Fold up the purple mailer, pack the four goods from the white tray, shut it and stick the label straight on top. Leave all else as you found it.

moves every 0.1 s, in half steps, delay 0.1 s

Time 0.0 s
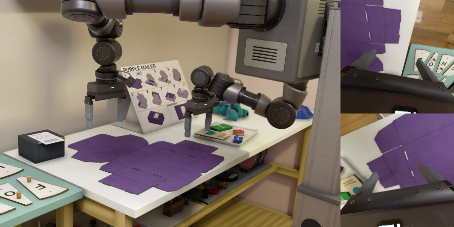C515 R531627654500600500434500425110e602595631 L455600577500600500434500425110e447506522

hold
B498500506
B493500520
B489500535
L502498493 B487500539
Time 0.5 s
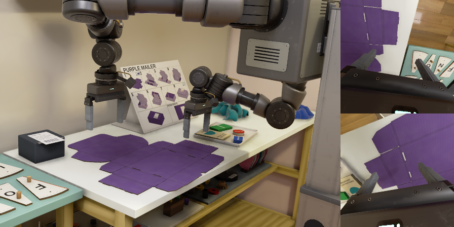C515 R528627649500600500438500421110e600595629 L456600569500600499438500421110e452506513

B490500530
hold
hold
L497502513
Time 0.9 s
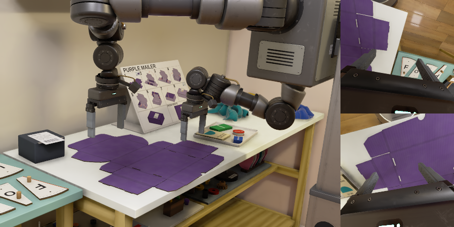C515 R526626642500600501443500418110e598595627 L459599557500600501443500418110e457506503

hold
hold
hold
hold
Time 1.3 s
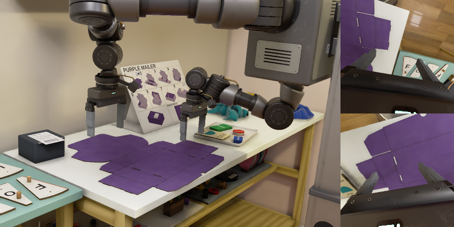C515 R526627643500600500442500418110e598595627 L458600559500600500442500418110e456506504

hold
hold
hold
hold
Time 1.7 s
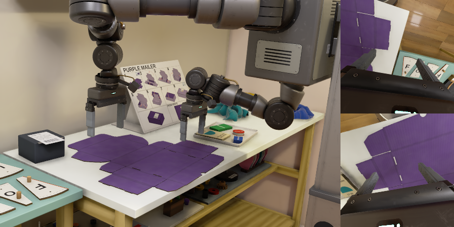C515 R526627644500600500442500418110e599595627 L458600559500600500442500418110e456506504

hold
R493496504503496503500
R476490509505492506500
R459482516512484511500
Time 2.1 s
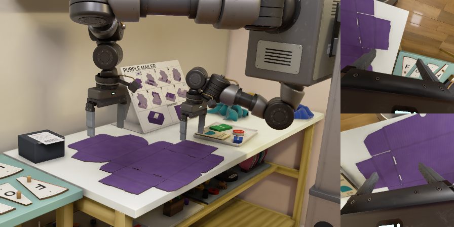C515 R525626644499600501444500417110e598595628 L458600559500600500442500418110e456506504

R439470520517476517500
R420458522524466522500
R401444522529458528500
R390434518533450530500
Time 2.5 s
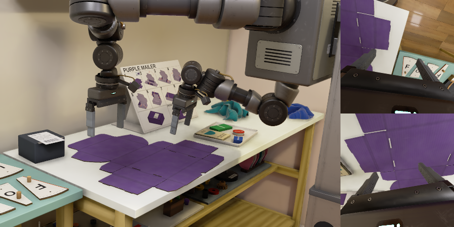C515 R512620648486598512459505409110e594593632 L458600559500600500442500418110e456506504

R382424512540442529500
R380418503547432526500
R389424488552424516500
R410442479558422504500
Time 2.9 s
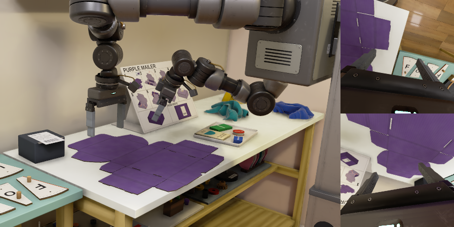C515 R487603649457586529502533405110e581584646 L458600559500600500442500418110e456506504

R438468476562424490500
R468498483565430475500e463452552
R488520495569436464500e468456542
R496532508572438458500
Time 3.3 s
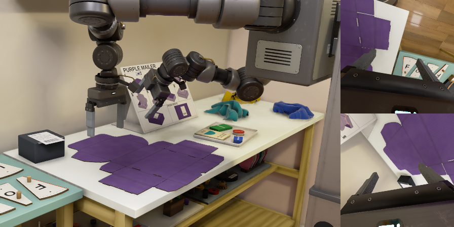C515 R478600645451578540544561434110e574576655 L458600559500600500442500418110e456506504

R491534520576434460500
R471534527574422464500e467438551
R451538528567406465500
R448542522553404467500
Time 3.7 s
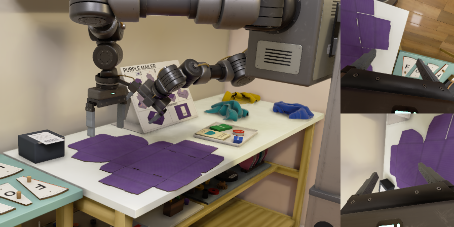C515 R474607649446566553577564500110e567565664 L458600559500600500442500418110e456506504

R462548514534408466500e477430548
R486554514522418464500e482432544
R508556519512428459500e486434540
R531554531509436454500e489436537
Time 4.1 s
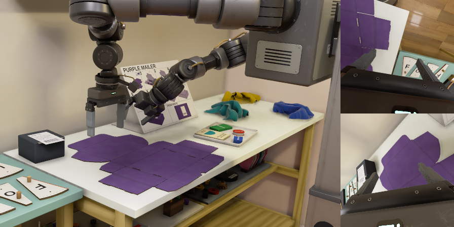C515 R468617653435569533571538560110e562551674 L458600559500600500442500418110e456506504

R547548544504444452500e491438533
R562540555502454452500e491438530
R574528564499462452500e496440529
R581518566497470453500e495444525
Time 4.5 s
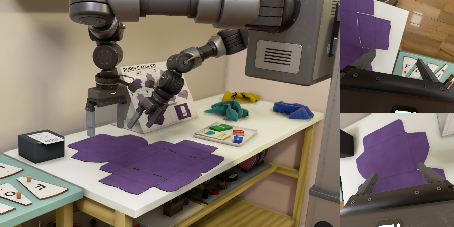C515 R477626662452586515553515584110e560539680 L458600559500600500442500418110e456506504

R582506567496476454500e497444521
R581496563494484458500e496452517
R577488558492488462500e500456516
R571484551493492467500e500462513
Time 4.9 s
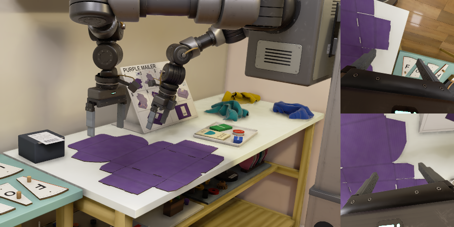C515 R493627675477597507542504591110e560529685 L458600559500600500442500418110e456506504

R561480545493496472500e502466512
R552478537494498477500e499472508
R541480528495500481500e498474504
R529486520497500487500
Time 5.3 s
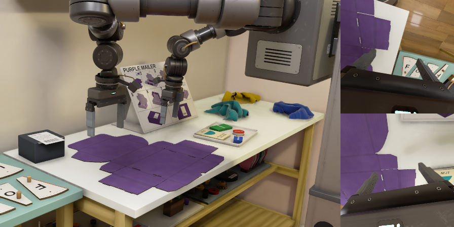C515 R506623685496600501540500592110e560521688 L458600559500600500442500418110e456506504

R517490512498500491500
hold
hold
hold
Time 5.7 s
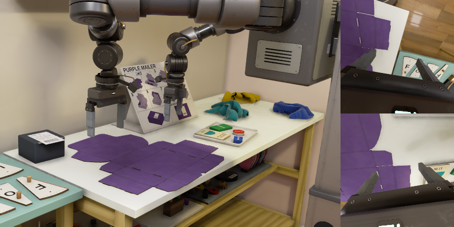C515 R508621686500600500540500592110e560519688 L458600559500600500442500418110e456506504

R502504499500500500460 L499510511500530500460
R502508499500500500460 L496520524500560500460
R500510500498500501460 L494526531500578500460
R498510501 L493524532500580500460
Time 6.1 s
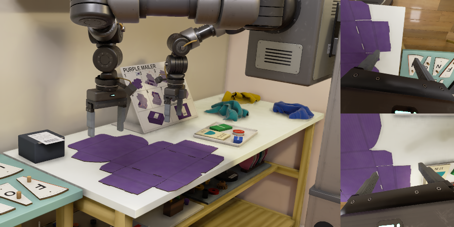C515 R508623686500600500539500592096e560520688 L458603563500600500419500441077e456508508

R501510502500500500460 L494526531500578500460e498504541
R500510500500500500460 L494526531500580500460e499502543
R500508500500500500460 L494524531501580502460e501502538
R500508500500500500460 L494522531501580502466
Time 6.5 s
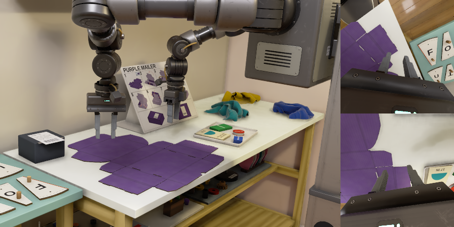C515 R508625686500600500540500592038e560522688 L456608569500600500400500491020e456509516

R502510499500500500462 L496526529500580500500
R502512499 L496528529500580500500
R500510500 L493526532501580502500
R500510500 L494526534501580502500e505502543
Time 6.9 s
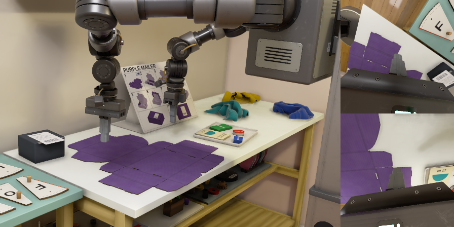C515 R508627686500600500540500592000e559523686 L455613575500600500410500544000e456511524

R500510500 L494526531500580500500e506498547
R500508500 L494522531500578500500
R502510499 L496522529500578500500
R502510499 L496524529500580500500
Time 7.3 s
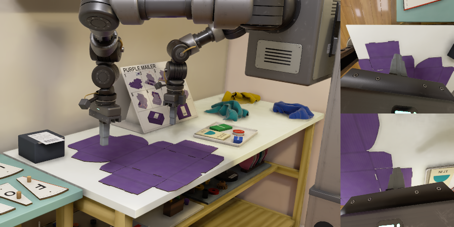C515 R508628686500600500540500592000e559524686 L454617580500600500440500580000e457510531

R502510499 L495524528500580500500
R500508500 L493524526501580502500e508516532
R500510500 L496522527501580502500e509518529
R500510500 L496524527500580500500e510528528
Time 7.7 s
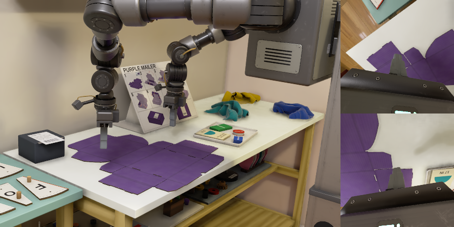C515 R508631686500600500540500592000e559526685 L453623586500600500497500600000e459513540

R500510500 L495524528500580500500
R500508500 L496528527500578500500e514522533
R500508500 L495536525500574500500e516532531
R500508500 L497544521500564500500e517540527
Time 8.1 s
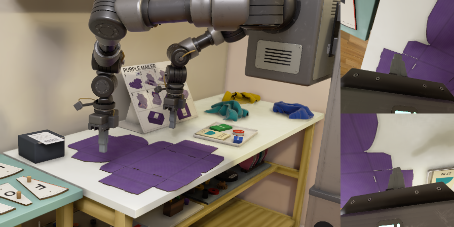C515 R508632686500600500540500592000e558527684 L452629592500600499548500588000e462519546

L499534514500542500500e514528520
R500502500 Le506510508
hold
hold
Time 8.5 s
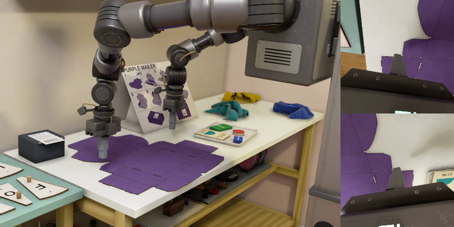C515 R508633686500600500540500592000e558528684 L451633593500600499564500577000e464522549

hold
hold
R500502500 L500502500
R500510500e501510502 L500510500e500512497
R502526499e501526502 L500526500e500528497
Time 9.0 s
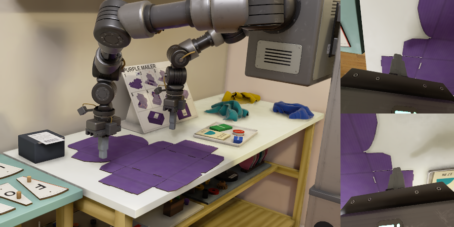C515 R508633686500600500540500592000e558528684 L451633593500600499563500577000e464522549

R502542499e501542502 L500542500e499542498
R500546500e501546502 L500548500e499546498
R498542501e500542500 L500542500e499540498
R498524501 L500524500e500524500
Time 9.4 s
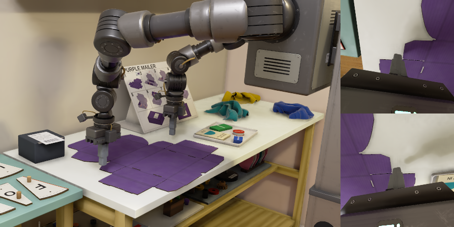C515 R508640686500600500540500592000e558535684 L452640593500600499563500577000e464530549

hold
hold
hold
hold
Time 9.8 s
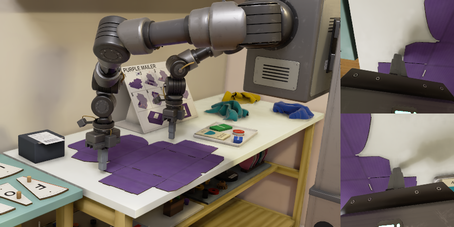C515 R508643686500600500540500592000e558538684 L452643593500600499563500577000e464533549

hold
R497510500 L498510504
R496518498 L498518507
R496522498 L499524508
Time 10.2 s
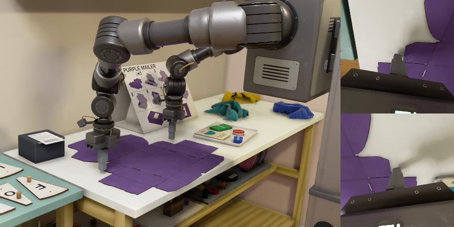C515 R508645686500600500540500592000e558540683 L451644594500600499563500577000e464534550

R494520499 L498522510
R497514500 L499514506
hold
hold
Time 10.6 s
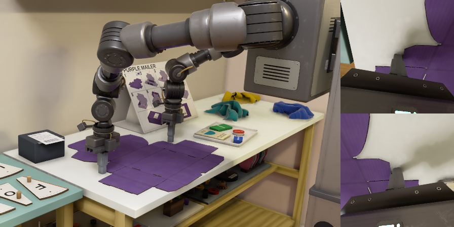C515 R507647686500600500540500592000e557541681 L451647595500600499563501577000e466536552

R494504492 L502504509502502499500
R490502488500502500500 L506500516
R490500488
hold
